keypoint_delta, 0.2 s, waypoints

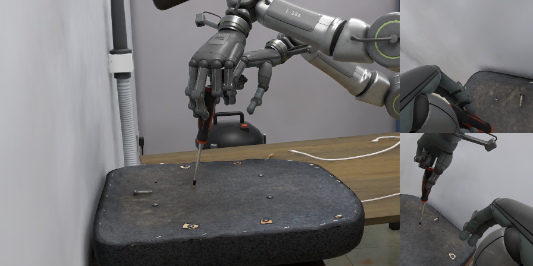R 84 298 1538, -33 87 -37, -78 -47 -42, 44, tips 18 24 148, 28 86 149, 8 86 149, -12 48 79, -26 47 71. L 0 262 1299, -9 99 -5, 48 9 87, 21, tips 16 -36 148, 28 -72 148, 8 -76 149, -12 -51 67, -26 -49 60. Camera 672, -1 23 97, 100 4 0

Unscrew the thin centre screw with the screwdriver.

R500500500503503502496499498t500500500m500501499r500500499l500500500 L496505492512501501494500502t500501500i500499500m501500500r500501500l501501500
